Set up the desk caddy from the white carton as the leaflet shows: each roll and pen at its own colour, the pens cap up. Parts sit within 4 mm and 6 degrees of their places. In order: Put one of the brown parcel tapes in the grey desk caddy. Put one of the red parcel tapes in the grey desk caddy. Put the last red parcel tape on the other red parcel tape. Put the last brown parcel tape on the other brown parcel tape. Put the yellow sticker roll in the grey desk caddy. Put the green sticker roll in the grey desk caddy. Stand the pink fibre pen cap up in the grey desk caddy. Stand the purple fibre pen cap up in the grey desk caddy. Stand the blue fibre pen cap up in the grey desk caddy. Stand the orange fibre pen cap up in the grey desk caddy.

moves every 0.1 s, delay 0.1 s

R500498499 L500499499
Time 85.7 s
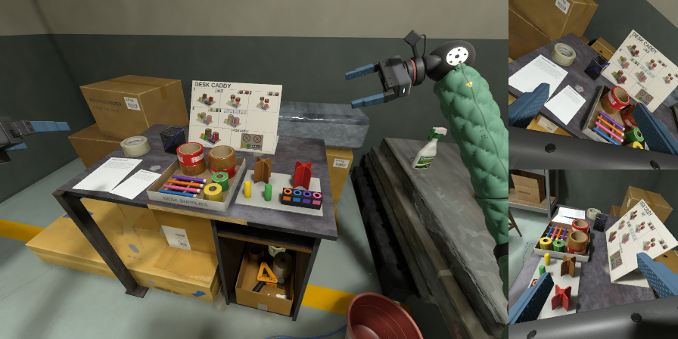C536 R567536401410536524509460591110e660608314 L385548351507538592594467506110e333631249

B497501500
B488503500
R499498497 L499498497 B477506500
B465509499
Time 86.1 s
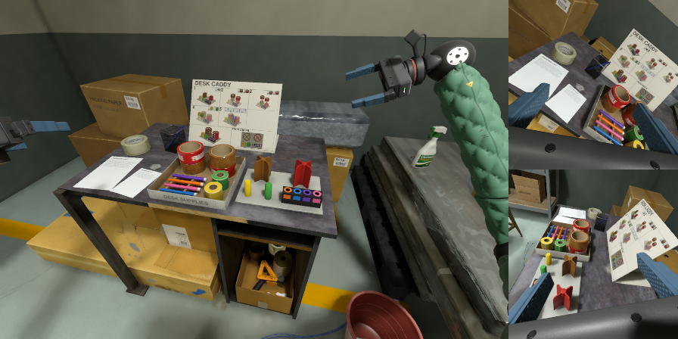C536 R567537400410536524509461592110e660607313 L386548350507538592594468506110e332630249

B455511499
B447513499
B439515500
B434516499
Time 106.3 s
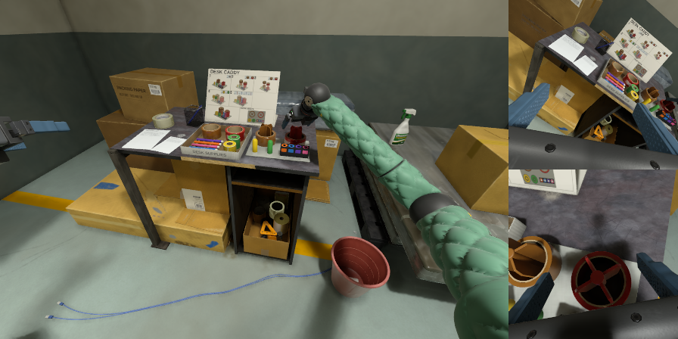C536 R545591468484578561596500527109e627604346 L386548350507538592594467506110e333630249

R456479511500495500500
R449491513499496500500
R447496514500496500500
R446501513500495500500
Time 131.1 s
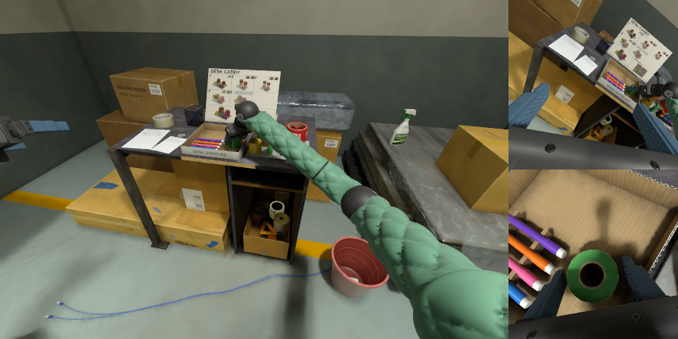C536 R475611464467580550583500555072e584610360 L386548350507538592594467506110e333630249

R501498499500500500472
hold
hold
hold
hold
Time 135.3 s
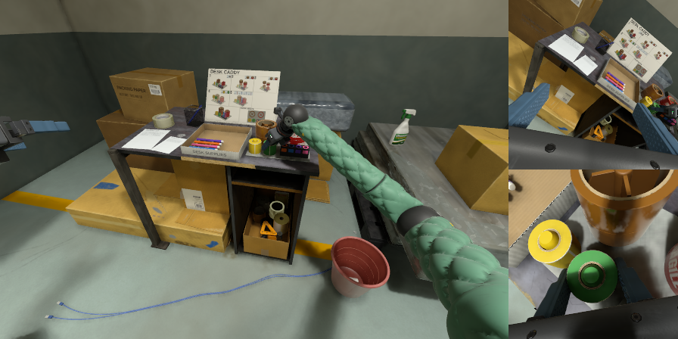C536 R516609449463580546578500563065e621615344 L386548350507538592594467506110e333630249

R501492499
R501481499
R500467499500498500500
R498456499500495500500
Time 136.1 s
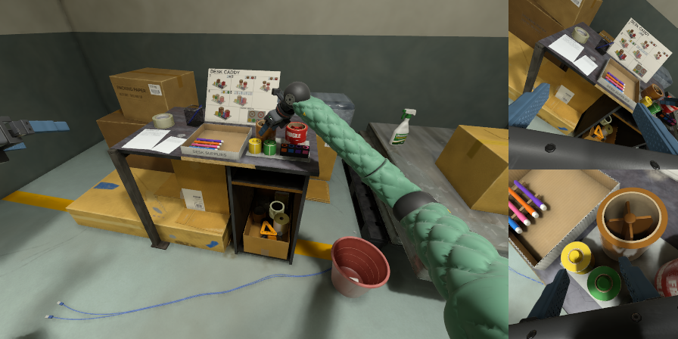C536 R511589449458580542571500571066e616605352 L386548350507538592594467506110e333630249

R449493504501488500460e456496519
R447499504501488501460e456498517
R448504504501487501500e457499514
R447509504500487501500
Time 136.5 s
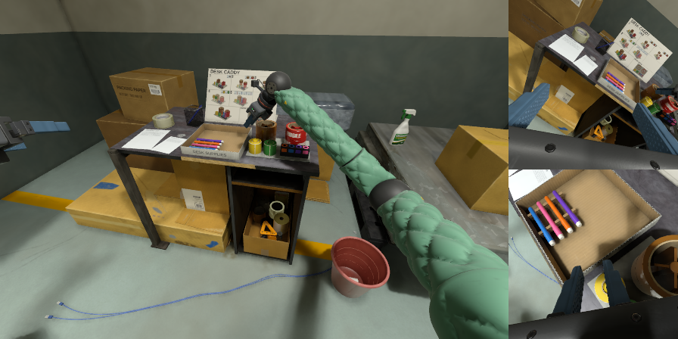C536 R491585451451580534557500582026e601602359 L386548350507538592594467506110e333630249

R448511505500487501500
R450513504501488501500
R451516504501488501500
R451518503501488501500
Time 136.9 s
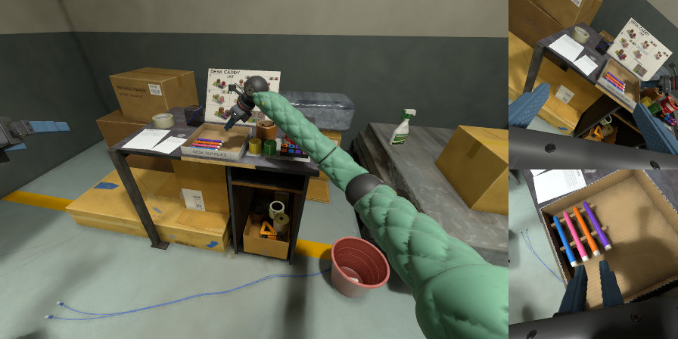C536 R469590453444579525541500591017e584601364 L386548350507538592594467506110e333630249

R454520503501488500500e454501505
R457521503501488500500e455502503
R465521502500491501500
R477518501500495501500
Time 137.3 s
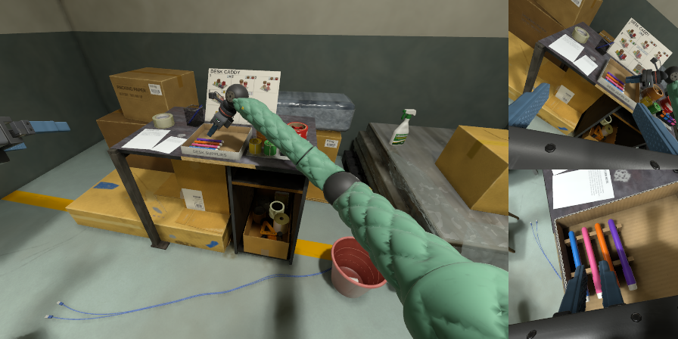C536 R449599455441579515524500597017e568601366 L386548350507538592594467506110e333630249

R490512501
R497505500
hold
hold
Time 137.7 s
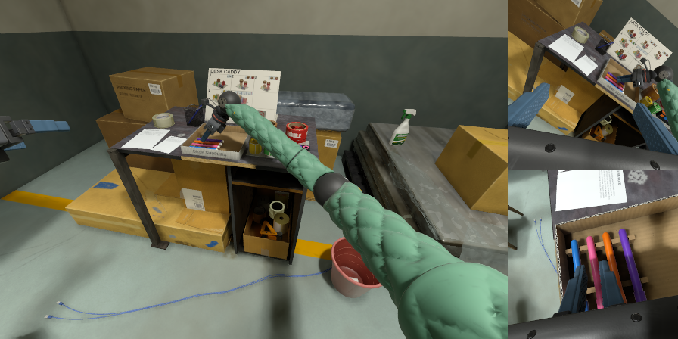C536 R442605455440579512519500598017e562602366 L386548350507538592594467506110e333630249

R501505499
R500512500
R501516500
R501514499
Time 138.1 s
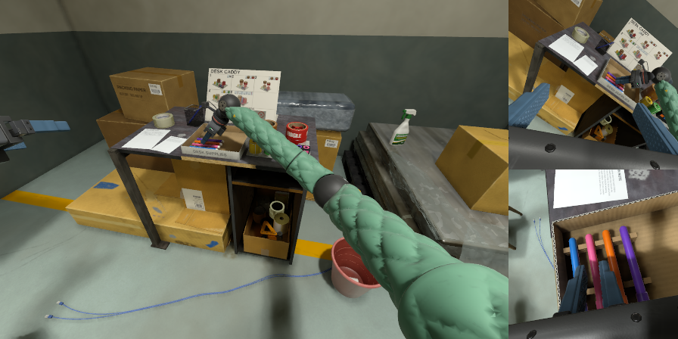C536 R442608456440579512520500598017e562603365 L386548350507538592594467506110e333630249

R501511499
R501509499
R501504499
hold
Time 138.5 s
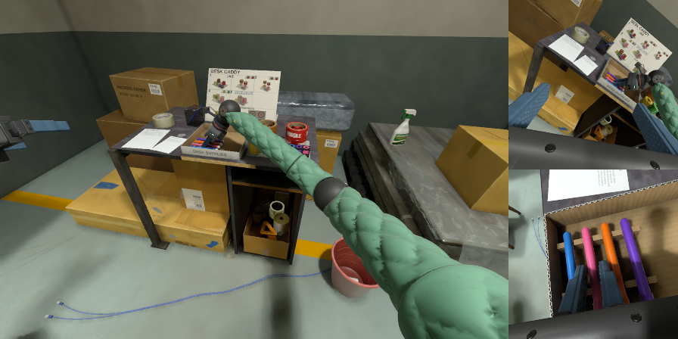C536 R442613456440579512520500598017e562605364 L386548350507538592594467506110e333630249

hold
R501498499500500500483
hold
hold
hold
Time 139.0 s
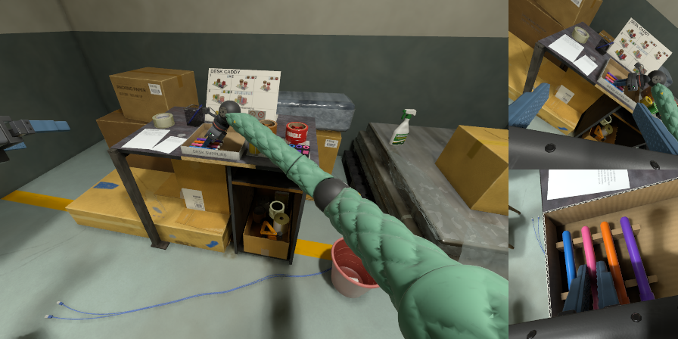C536 R442614456440579512520500598011e563606364 L386548350507538592594467506110e333630249

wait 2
R501486500501499500500
R503474499501498499500
R513467496504495495500
R524473492507492491500e511484505
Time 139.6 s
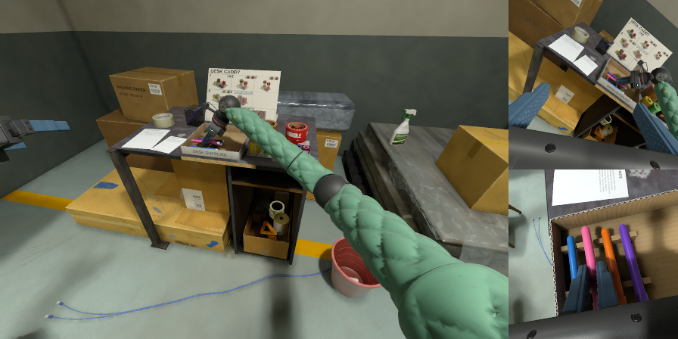C536 R443607455440579512518499598010e563603365 L386548350507538592594467506110e333630249

R532479491510489489500e518486504
R533487490510488489500e520489503
R534490491510487489500e522489502
R535490490509487488500e522489501
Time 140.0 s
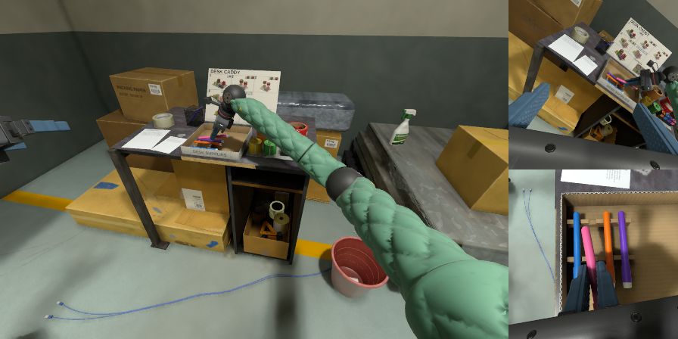C536 R455600452451586515502483599010e571597367 L386548350507538592594467506110e333630249

R534491490509487488500
R535491490510488488500
R535492491510488488500
R535492491510488488500
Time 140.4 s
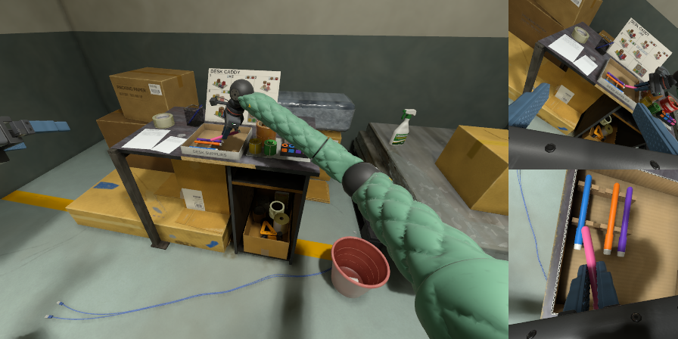C536 R469597449462590520481471594010e583593367 L386548350507538592594467506110e333630249

R534493491510488488500
R535492491510488488500
R536492491510487488500
R535492491509488489500
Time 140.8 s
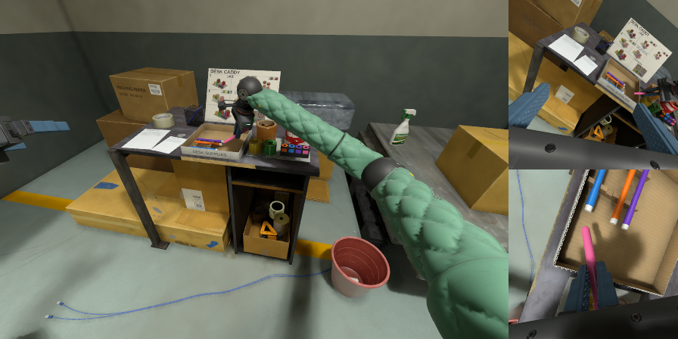C536 R482595445474592528460463584010e595588366 L386548350507538592594467506110e333630249

R535494491510488489500
R535493492510488488500
R534493492510487488500e525493492
R534492492510488488500
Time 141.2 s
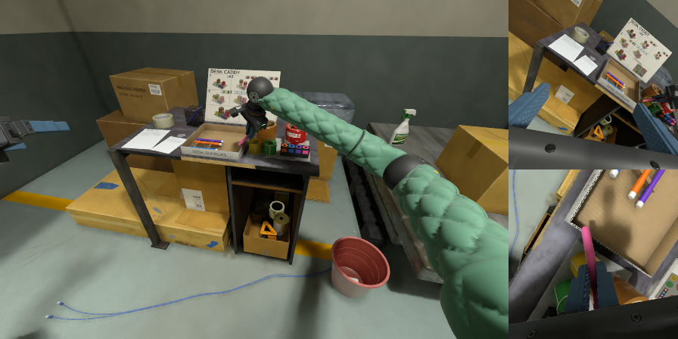C536 R496593442483591538440460569010e608583363 L386548350507538592594467506110e333630249

R534494492509488489500
R535493492510488488500
R534493492510488489500
R534494492510488488500
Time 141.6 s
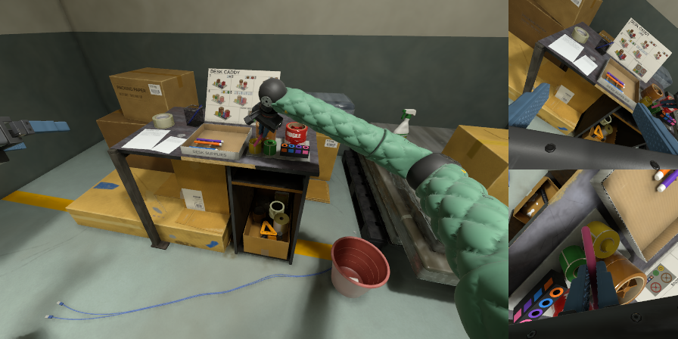C536 R510590439490587548423463551010e621579358 L386548350507538592594467506110e333630249

R535493493510488488500
R534493492509488489500
R534494492509488489500
R534494493510488489500
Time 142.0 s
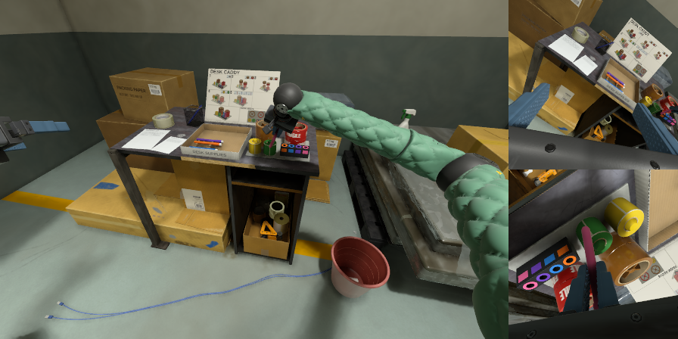C536 R523588437495581559410470532010e634575351 L386548350507538592594467506110e333630249

R534494493511488488500
R534494493510488488500
R534495493510488488500
R534495494510488489500
